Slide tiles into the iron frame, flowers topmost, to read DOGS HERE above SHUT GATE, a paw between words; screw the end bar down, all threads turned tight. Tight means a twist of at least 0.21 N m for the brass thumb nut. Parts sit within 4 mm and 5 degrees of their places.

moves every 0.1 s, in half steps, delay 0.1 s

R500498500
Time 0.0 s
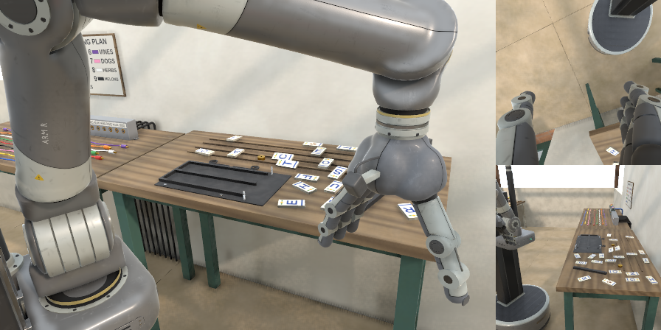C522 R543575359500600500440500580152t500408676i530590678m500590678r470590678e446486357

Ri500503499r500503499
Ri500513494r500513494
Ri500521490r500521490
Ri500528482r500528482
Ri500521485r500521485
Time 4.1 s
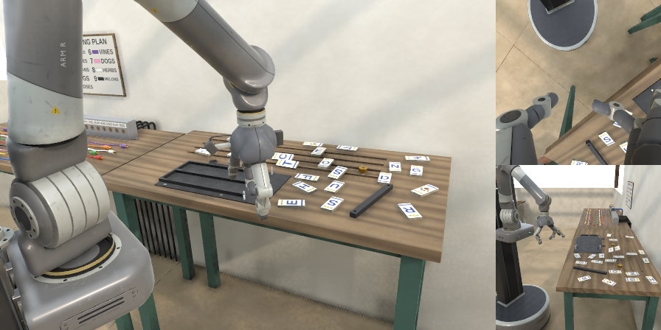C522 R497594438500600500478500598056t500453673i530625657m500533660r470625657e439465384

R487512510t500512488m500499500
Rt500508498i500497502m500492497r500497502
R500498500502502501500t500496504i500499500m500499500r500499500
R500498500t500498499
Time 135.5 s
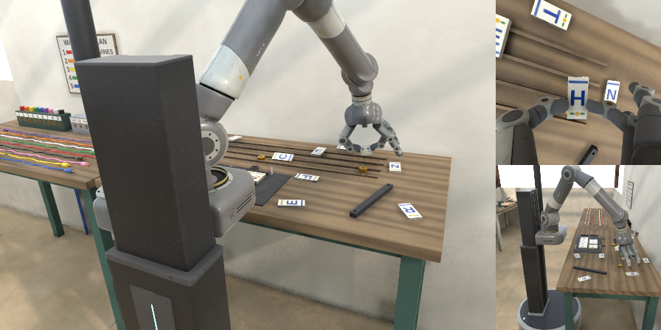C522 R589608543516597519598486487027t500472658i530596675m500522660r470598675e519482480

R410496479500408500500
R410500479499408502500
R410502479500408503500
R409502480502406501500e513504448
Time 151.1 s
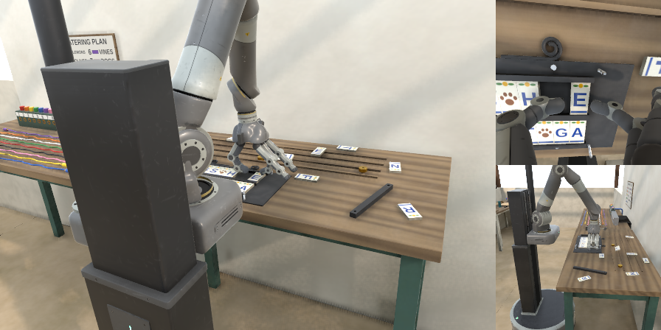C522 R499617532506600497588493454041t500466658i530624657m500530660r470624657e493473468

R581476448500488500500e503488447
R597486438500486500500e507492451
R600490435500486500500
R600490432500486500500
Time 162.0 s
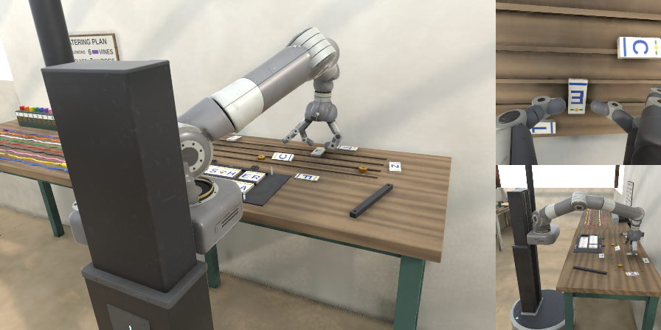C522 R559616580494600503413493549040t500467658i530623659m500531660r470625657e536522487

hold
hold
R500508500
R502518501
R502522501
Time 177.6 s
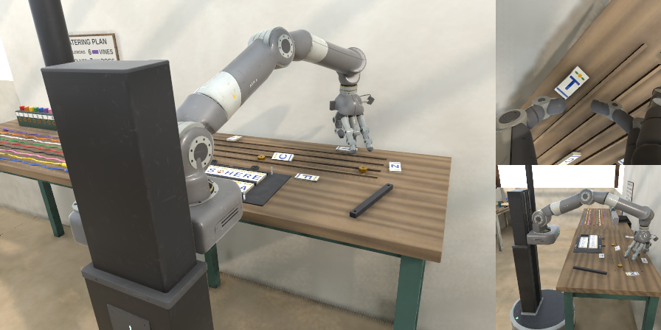C522 R583611581499600505512505401040t500468658i530625657m500531660r470624657e514521511

R509516518493580502500
R507522514496556502500
R503524508497528500500
R502516501500510500500
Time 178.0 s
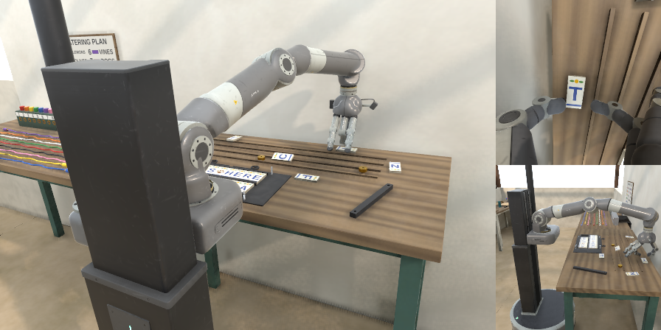C522 R585615585499600499454499411040t500468658i530625657m500531660r470624657e516536516

R501506498
hold
R500498500
hold
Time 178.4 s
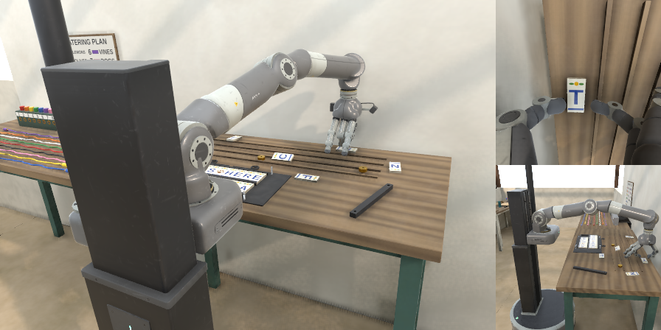C522 R585617585499600499450499414040t500468658i530625657m500531660r470624657e516537516

hold
R500502500
R502510501500498500500
R502518501
R502522501500498500500
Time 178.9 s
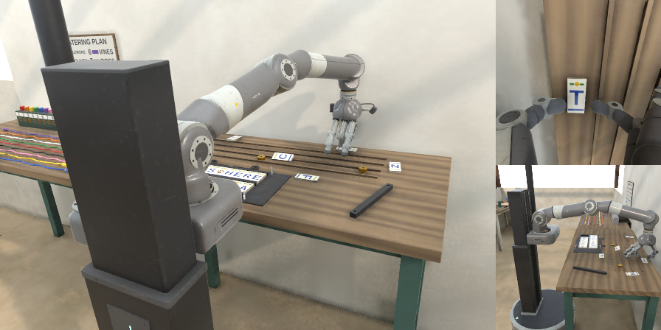C522 R585618585499600499450499413040t500468658i530625657m500531660r470624657e516538516

R502518501
R502512501
hold
R500500500
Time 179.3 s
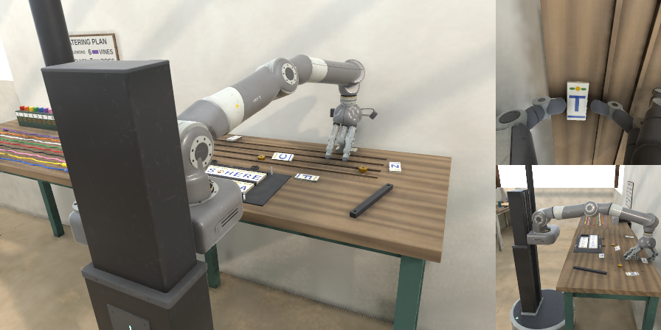C522 R586623585499600499451499413040t500468658i530625657m500531660r470624657e517541516

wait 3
Rt500505500m500496500
hold
Rt500505500m500496500
Rt500503500m500496500
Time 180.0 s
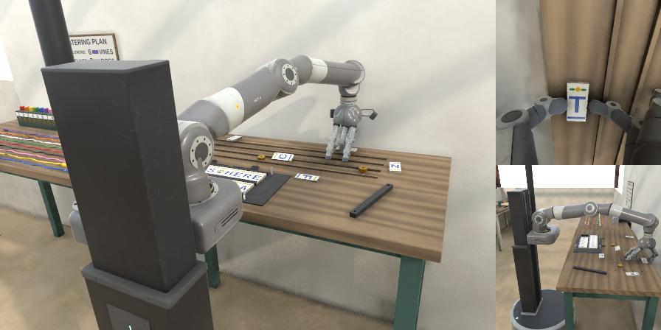C522 R586623585499600499451499413033t500471658i530625657m500527660r470624657e517541516

Rt500503500m500496500
Rm500496500
Rt500499500i500499501m500499500r500500501
Rt500500499i500497503m500497499r500498502
R500494500t500501498i500493506m500496498r500494505
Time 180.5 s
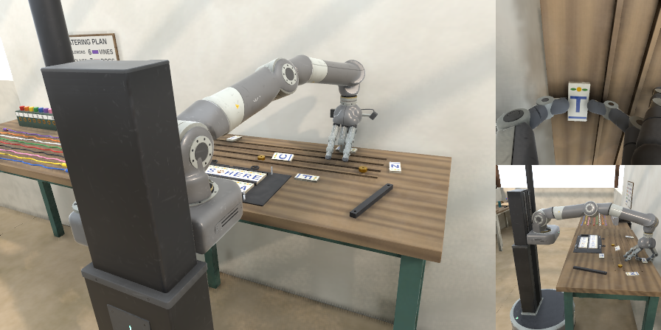C522 R586623585499600499451499413029t500473658i530625657m500525660r470625656e517541516

R499484502t500503499i500492507m500495498r500493506
R497468497500498500500i500492506m500495499r500492506
R494450492498494499500t500503499i500492506m500495498r500492506
R484446481498490499500t500504499i500493505m500494498r500492506
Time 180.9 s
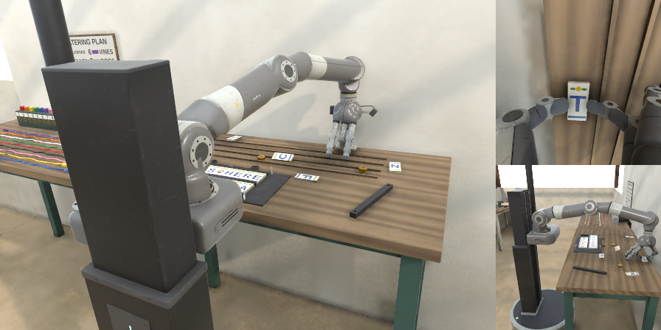C522 R585619585499600499452499412027t500473658i530616665m500523660r470617663e516539516

R472460465497482500500i500492505r500492505
R461472456496476502500i500492505r500492505
R458480448496474502500i500492505r500492505
R447486439496468502500i500492505r500492505
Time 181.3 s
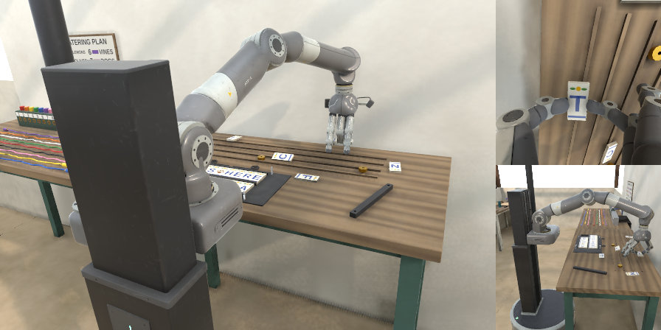C522 R579611577500600498466498406027t500473658i530607670m500523660r470607669e509521514

R439490430493462502500r500492505e460412463
R431490420493458502500t500504498r500492504
R428490412493456502500
R422490407492452501500
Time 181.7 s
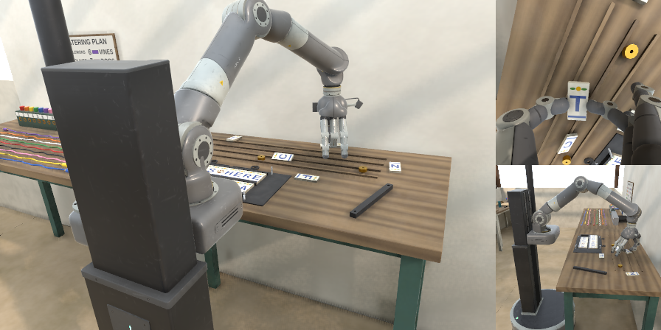C522 R565609561500600495495495400027t500473658i530600674m500523660r470598675e499500506

R419490404490450499500r500497501
R419494404490450499500
R419500404490450499500
R417504403491450498500
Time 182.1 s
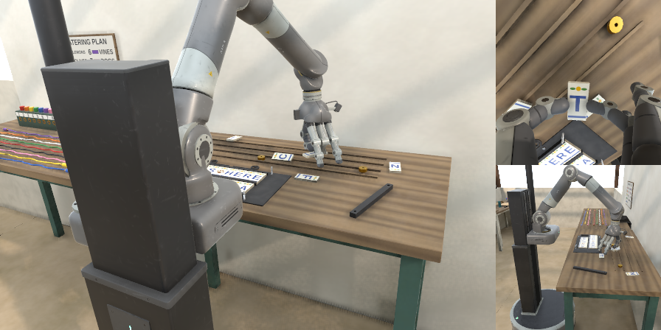C522 R547608540505599490533489406027t500473658i530600675m500523660r470595676e487483493

R417504403491450498500
R418506402491450498500
R419506404493450496500
R423510408494452498500
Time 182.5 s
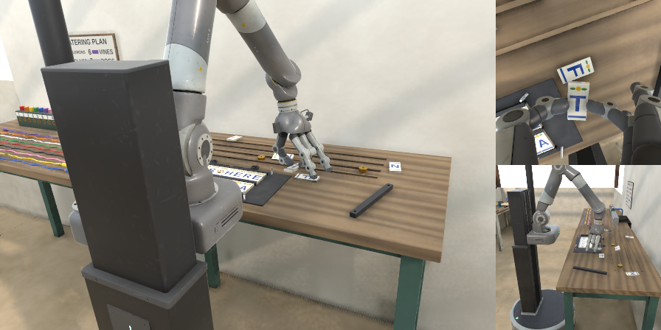C522 R529610518512599488566483427027t500473658i530600675m500523660r470594676e476471476

R428514412494456498500
R444528434494466498500
R461540462496478499500
R469540490497490500500
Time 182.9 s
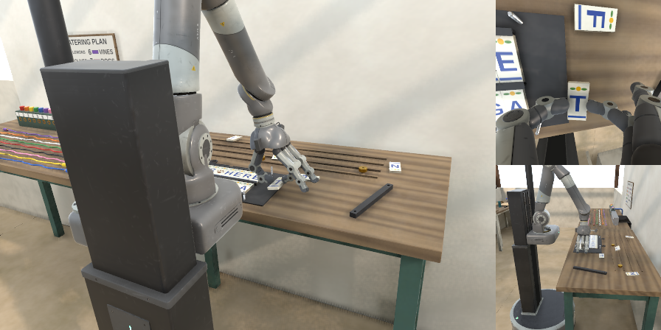C522 R514615502518598490585479451027t500473658i530600675m500523660r470594676e468466462

R468530507
R458516519500500500500
R450504528
R456498523
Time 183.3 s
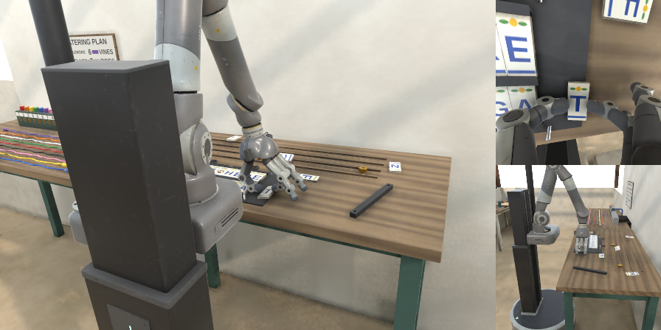C522 R506621504519598490586479454027t500473658i530600675m500523660r470594676e468467468

R470498517
R484500510
hold
hold
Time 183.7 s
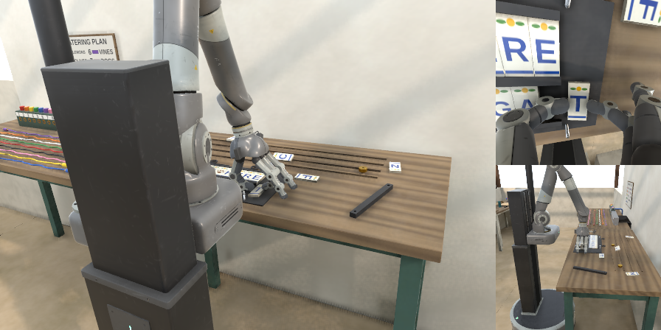C522 R500621507519598490586479454027t500473658i530600675m500524660r470594676e465467469

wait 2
R498498499t500502499m500496498
R497498500t500501500m500499500
R496498502t500499500m500501500
Rt500497500m500503500
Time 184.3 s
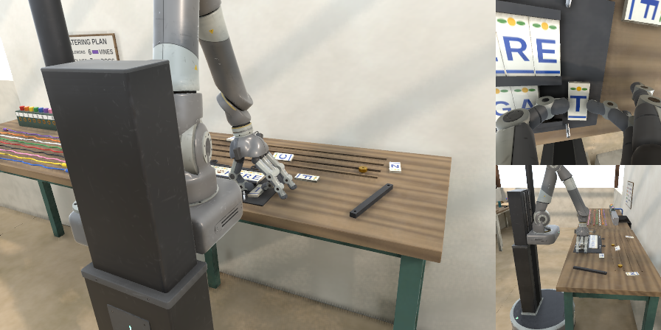C522 R500621507518598490586479453027t500473658i530600675m500524660r470594676e465467469

R500492500t500495500m500504500
R505484497t500493500i500503498m500506500r500504498
R523478488t500495500i500513492r500515492
R545476478i500515491r500517491
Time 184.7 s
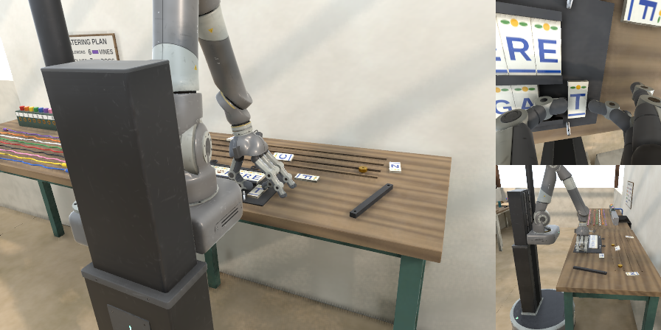C522 R500619507518598490586479453034t500470658i530600674m500527660r470595676e465467467

R568484463t500499500i500515490r500521487
R582494457i500510492r500517488
R576504460i500505496r500513490
R557510470i500505496
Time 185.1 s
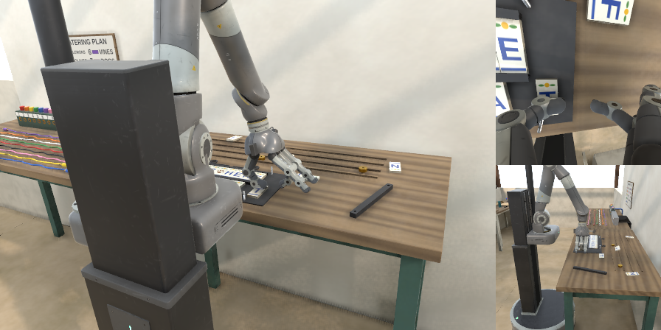C522 R514616500518598490586480454040t500467657i530616665m500530660r470617663e468466463

R526516485i500505496
R497518500i500505496
R474512515i500505495r500501499
R459504523
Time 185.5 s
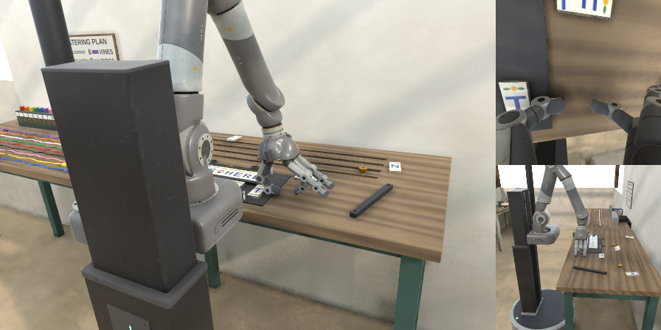C522 R521620496518598490586479454040t500467657i530620661m500530660r470624658e472467466

R452500525i500504496
R454498524
R463498519
R476498513
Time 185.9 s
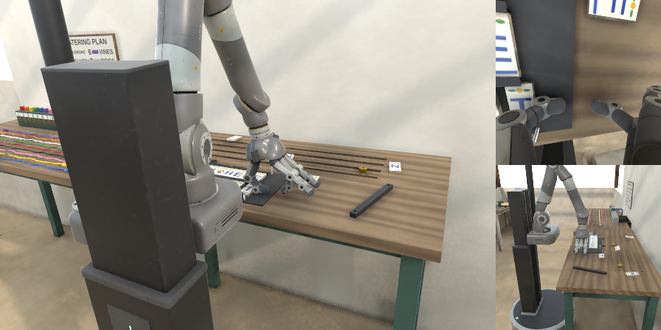C522 R511621501519598490586479453040t500467657i530620661m500530660r470624657e468467468

R489498507
Ri500505496
hold
hold
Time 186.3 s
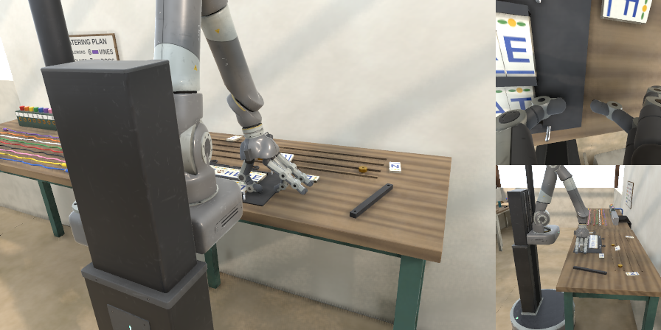C522 R508621503519598490586479454039t500467657i530621660m500530660r470624657e467467468

R500486500i500501499
R499472504500498500500
R496460520500486500500
R489458541499472502500
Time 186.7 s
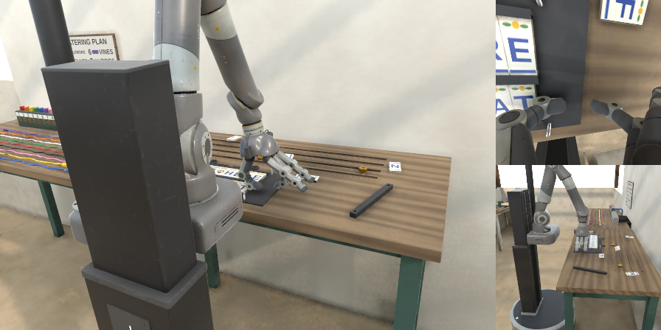C522 R508618503519598490586479454039t500467657i530625657m500530660r470624657e467466465

R483468572499452504500
R477482598499434504500
R475490613497424503500
R474490614497422503500
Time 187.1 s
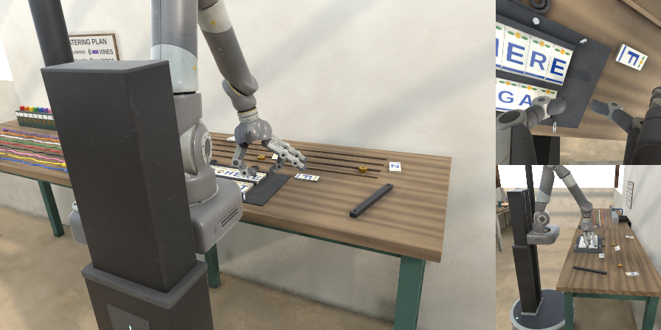C522 R504611519519598496597481487039t500467657i530625657m500530660r470624657e465466464

R474490614499420504500
R475492615499420504500e525520548
R474492617497422503500
R475492615497422503500
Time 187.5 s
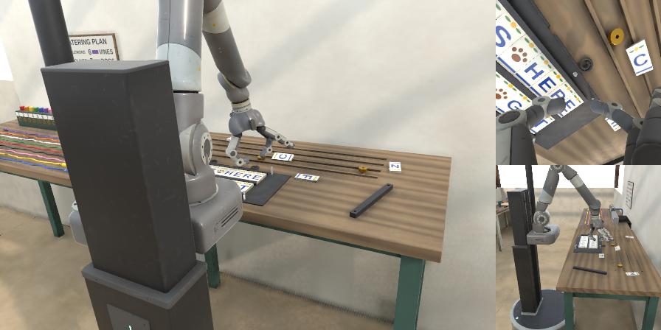C522 R498610544516599505587483547039t500467657i530625657m500530660r470624657e468470475

R475494615497422503500
R475496615499420502500
R475500618499420502500
R475504618497422500500
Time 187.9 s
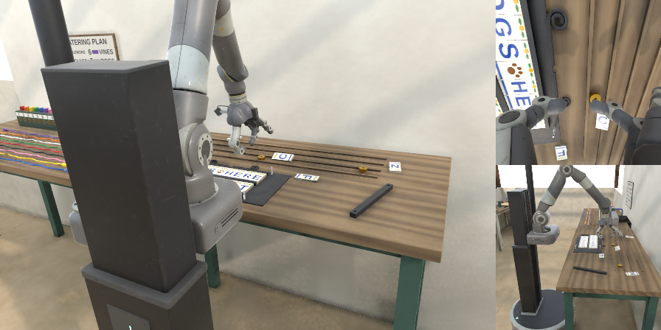C522 R492609570510599509544487589039t500467657i530625657m500530660r470624657e475477488

R475506618498422499500
R477506617498420499500
R475504615498420499500
R475504615500422497500
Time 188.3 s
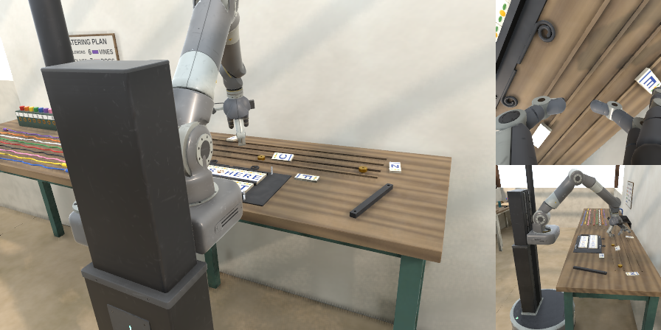C522 R486610597504599510484490598039t500467657i530625657m500530660r470624657e482491504

R476506608500428497500
R479506598503436497500
R481508587503442497500
R485510576503448497500
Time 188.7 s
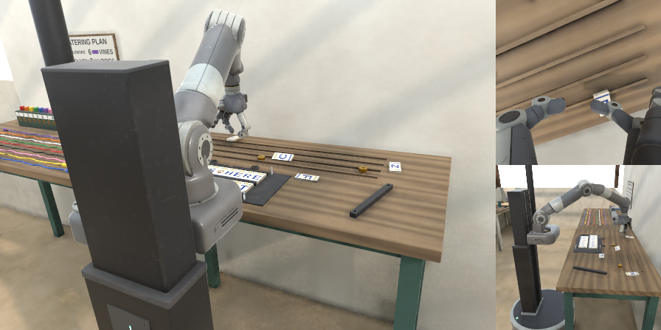C522 R481612621500600510435492575039t500467657i530625657m500530660r470624657e484510520

R485516566501456498500
R492518543501472498500
R496516520501488498500
R500506506503496500500
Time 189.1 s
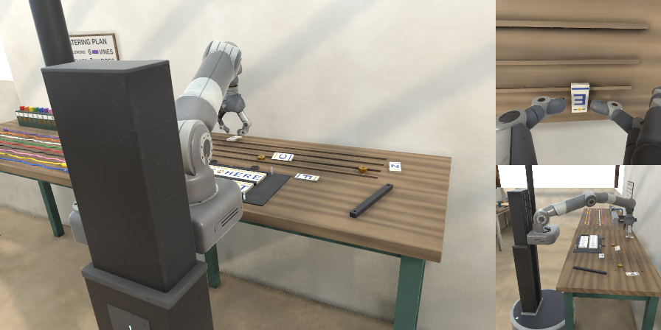C522 R478616634498600509414493550039t500467657i530625657m500530660r470624657e479529531

hold
hold
hold
hold
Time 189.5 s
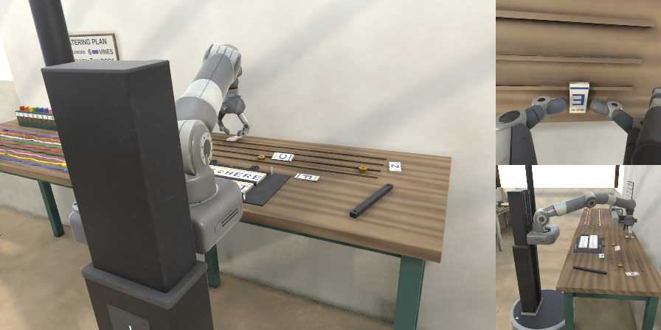C522 R478617635498599510413493548039t500467657i530625657m500530660r470624657e479530531

R500498500
R499506502
R497516503
R500522503
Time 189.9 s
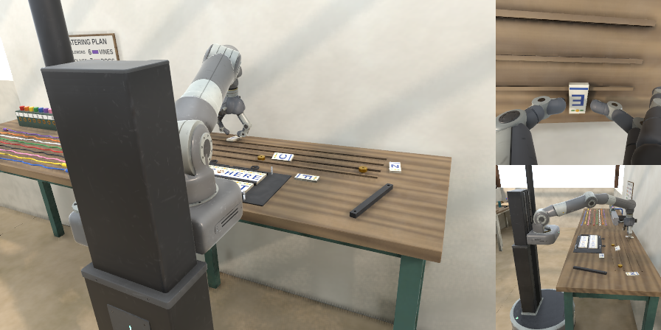C522 R478618635498599510413493549039t500467657i530625657m500530660r470624657e479530531

R502522501
R500512500
hold
hold
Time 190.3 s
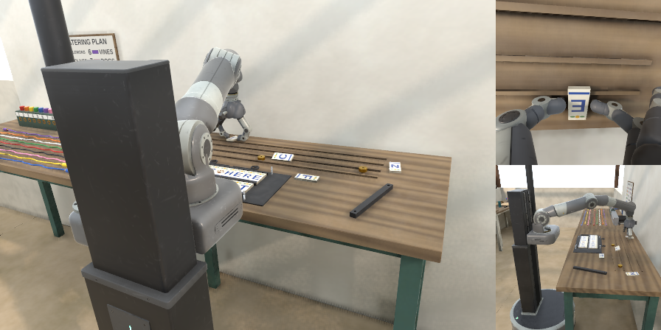C522 R478622636498599510413493549039t500467657i530625657m500530660r470624657e479533532

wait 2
Rt500505501m500495500
hold
Rt500505500m500495500
Rt500504500m500495500
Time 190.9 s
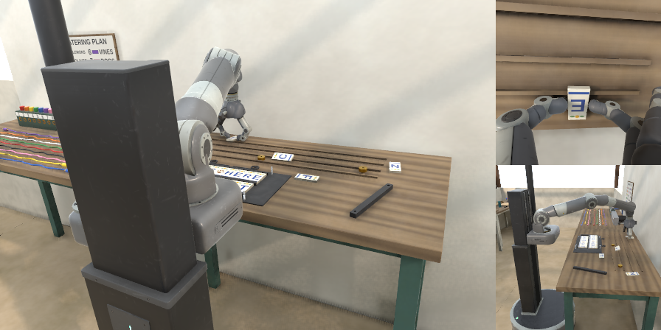C522 R478622636498599510413493549032t500471658i530625657m500526660r470624657e479533532

Rm500495500
Rt500499500m500499500
Rt500499499i500498501m500497498r500499501
Rt500501498i500495504m500495497r500494505
R500494500i500493506r500493506
R500486500t500503499i500492506r500492506
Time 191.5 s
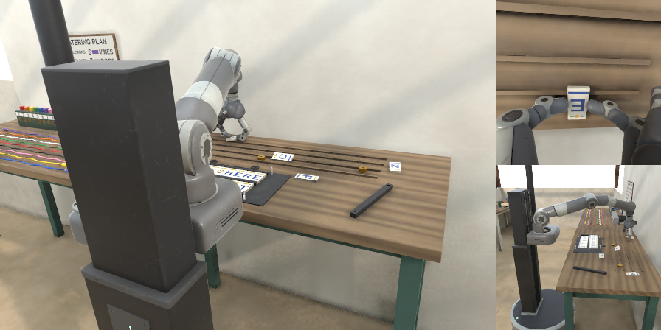C522 R478622636498599510413493549028t500472658i530622659m500523659r470623658e479533532

R501470496t500504499i500492506m500495499r500492506
R502454486i500492506r500492506
R506450468502500501500i500492505r500492505
R510462442i500492505m500494498r500492505
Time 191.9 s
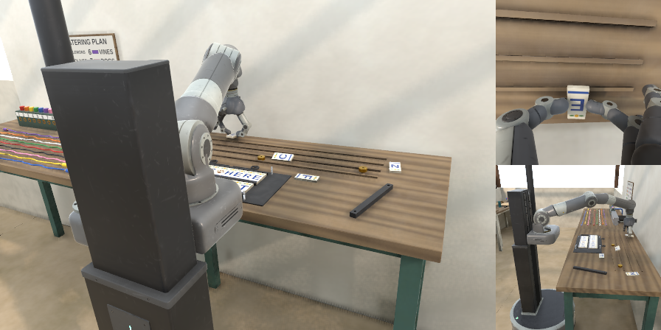C522 R478616635498599510413493548027t500472658i530614666m500523660r470614666e479528530

R512476424500498503500t500504498i500492505r500492505
R516484411499498504500t500503499i500492505m500495498r500492505
R517490399t500504499i500493504r500493504e544422430
R518490389498500506500m500494497r500495503e541426424
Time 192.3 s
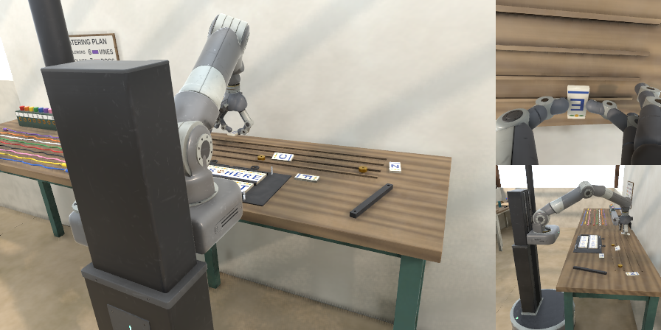C522 R480610619496599512413491548027t500472658i530604672m500523660r470604672e487508518

R518490384498500506500t500504498i500496502r500495502e532428422
R519492382498500506500i500496502r500496502
R520492381i500496502r500496502
R520492381496498505500i500496502
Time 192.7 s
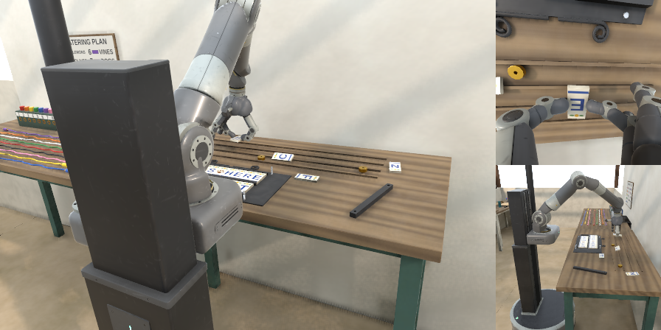C522 R484609594493599512413488548027t500472658i530599675m500523660r470598675e495491500

R520494381498498506500
R522498382498500506500
R522500382498500506500
R519502382
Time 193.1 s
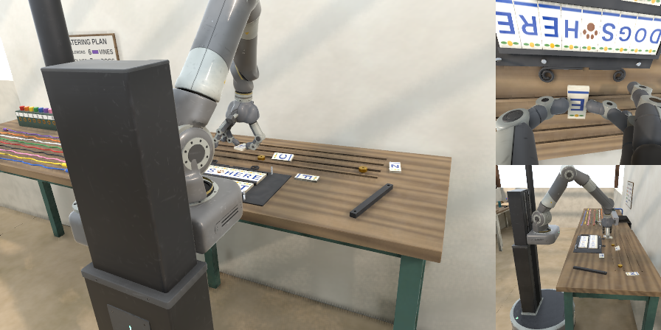C522 R489608567490599511413485547027t500472658i530595676m500523660r470596676e496479481

R519504382496498505500
R519506382498498506500
R522506382498500506500
R522504382498500506500
